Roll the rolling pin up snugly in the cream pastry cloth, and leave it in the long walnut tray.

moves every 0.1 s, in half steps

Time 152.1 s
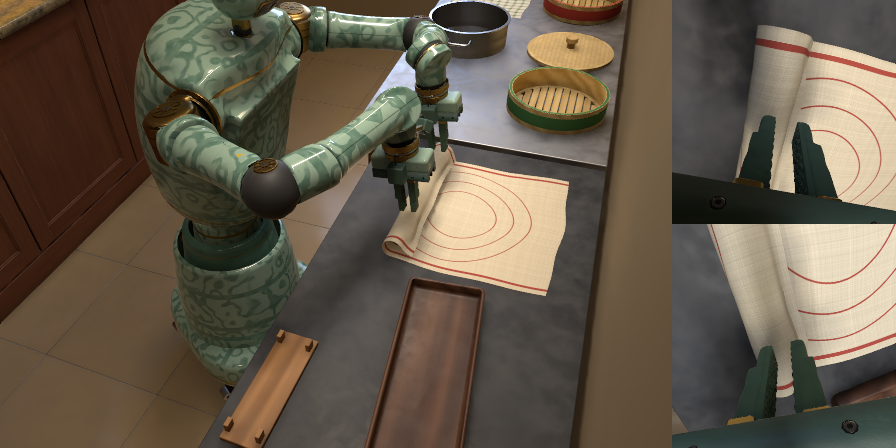C541 R525692483516598492590482460014e469639435 L546693533516598493590482460016e545658605

R424524542491500479500 L416524529491500479500e498518532
R449520527495500488500 L447520519493500488500
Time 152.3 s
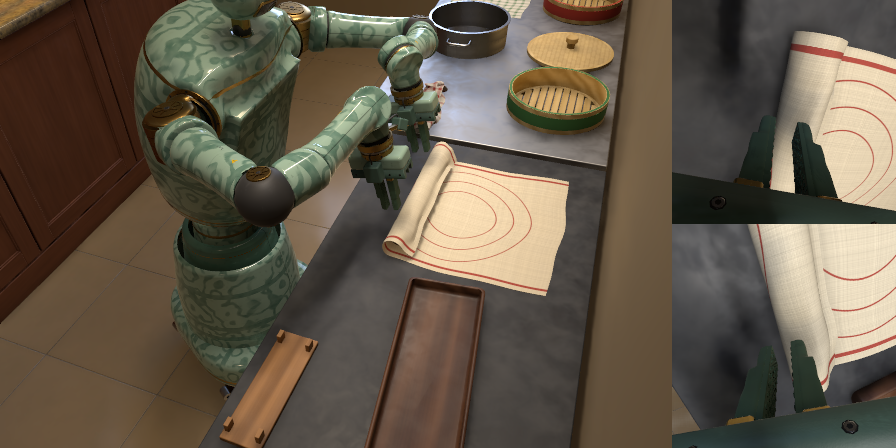C541 R519694486522597490589476460014e466641433 L540695535522597490588475460016e545660608

R481506509498500496500 L478508507498500498497
hold
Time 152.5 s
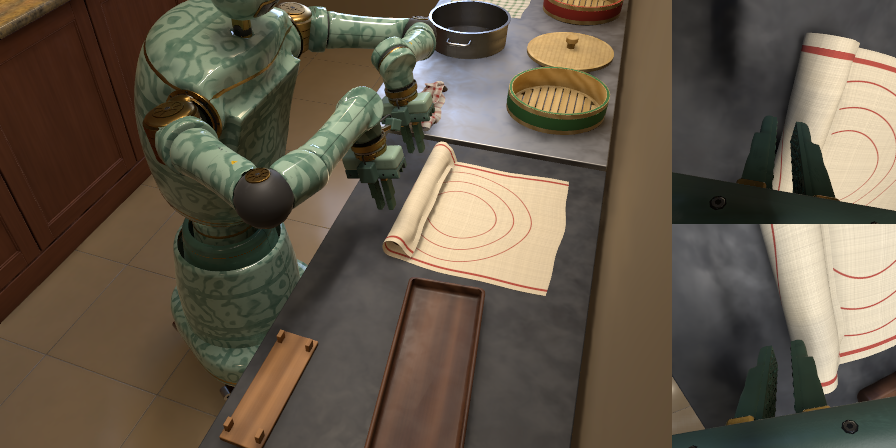C541 R517695487524596489588474461014e466642433 L537696536524597489588474461013e544661609

hold
hold
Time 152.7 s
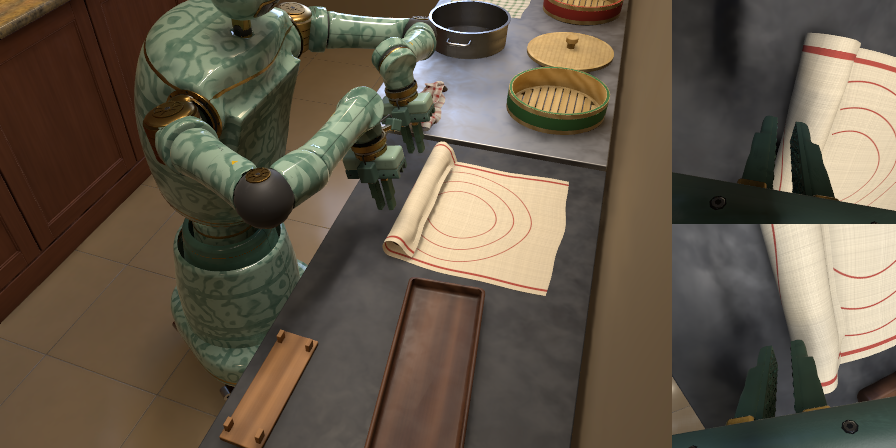C541 R517695487524597489588474461014e466642433 L537696536523597489588474461013e545661609

hold
hold
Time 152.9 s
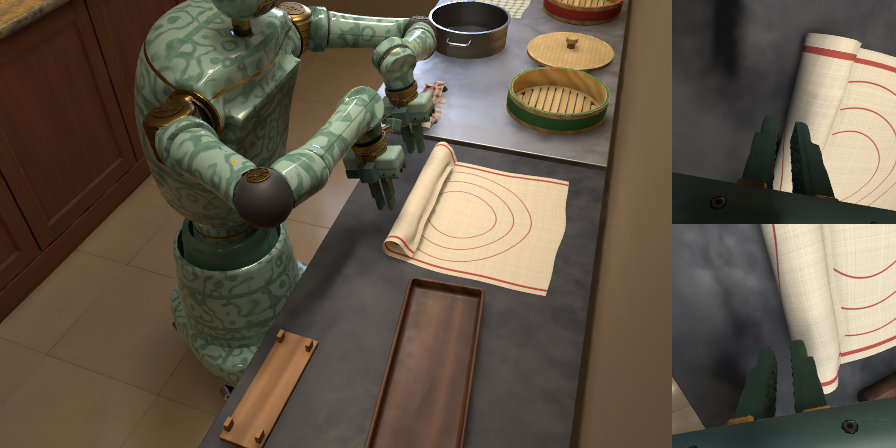C541 R517695487524597489588474461014e466642433 L537696536523597489588474461013e545661609

R502532500498500496500 L502532500500500496500
R508558496498500494500 L506558498498500492500
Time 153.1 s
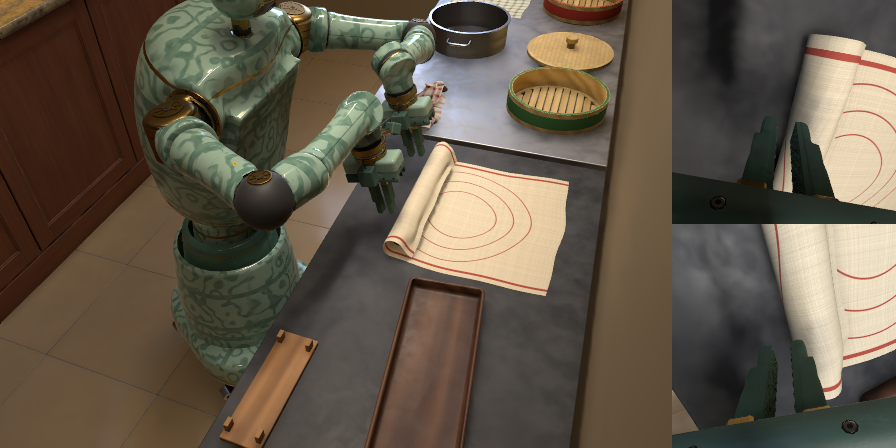C541 R517698487525596489588473461014e466643433 L537698536524596489588473461013e544663609

R521542491498500496500 L519540491
R533506484 L535504484
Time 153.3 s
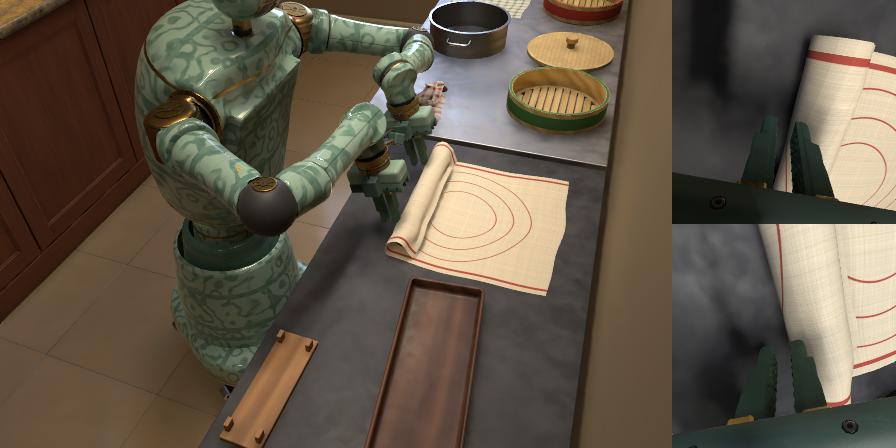C541 R520703486526596488588471461014e467646433 L540704534526596488587471461013e543668609

R543486481 L549486479
R551484477 L557486475e499508480
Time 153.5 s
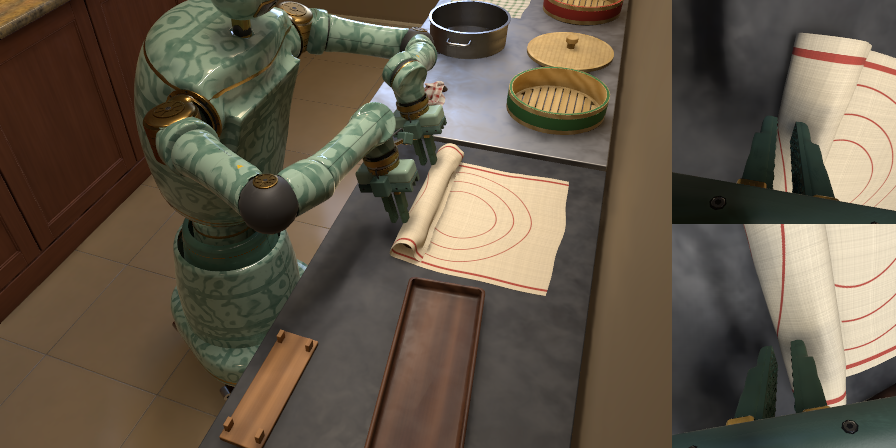C541 R525701484526596488587471461014e467645434 L546702532526596488587471461013e543667608

R562486472 L568486470e498510474
R572486468 L574488468e498510468
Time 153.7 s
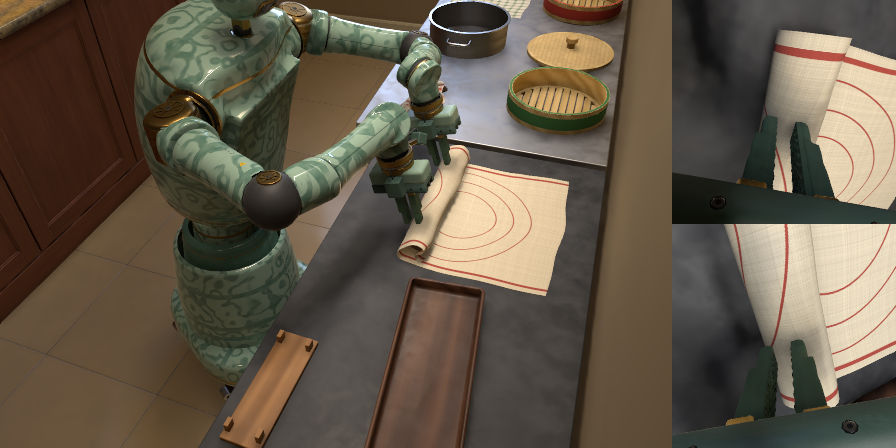C541 R532700481526596488588471461014e469645435 L553700529526596488587471461013e543668605

R576488466 L578490465
R576490466500500498500 L578492465
